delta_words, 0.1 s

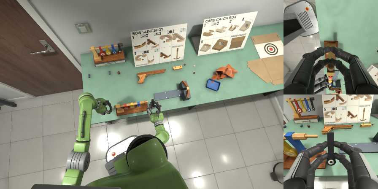R 84 1094 244, -19 43 88, 98 4 19, 10, tips 18 -13 146, 18 13 146, -18 13 146, -18 -13 146. L -227 1050 210, 25 97 4, -18 0 98, 0, tips 19 6 146, 18 -7 146, -18 -8 146, -18 5 146. Base. Camera 2052, 0 96 28, 100 0 0

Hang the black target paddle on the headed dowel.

R left 2 tipaway 0 close 10t500517492i500475487m500474487r500526487 L right 2 away 1t500498499i500504498m500503499r500496499 B500500500
